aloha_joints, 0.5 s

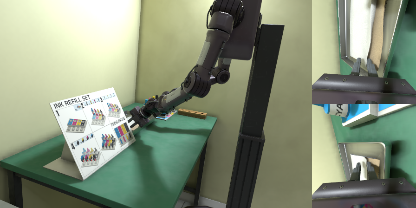R joints 4 13 -37 69 18 -28 -61, 537 -138 38, 70 0 -71, -71 1 -70, 19. L joints 11 10 -52 63 24 -31 126, 538 72 37, 71 0 -71, -71 0 -71, 18. Torso joints 945. Base. Camera -31 1207 499, 33 -91 -25, -93 -36 9
[0.193, 0.174, -0.909, 1.101, 0.423, -0.545, 2.205, 0.17, 0.063, 0.227, -0.654, 1.208, 0.309, -0.481, -1.070, 0.17, 0.945, 0.000, 0.000, 0.000]

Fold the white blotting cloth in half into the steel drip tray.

[0.148, 0.216, -0.914, 1.211, 0.455, -0.589, 2.176, 0.17, 0.013, 0.262, -0.659, 1.312, 0.332, -0.524, -1.083, 0.17, 0.945, 0.000, 0.000, 0.000]
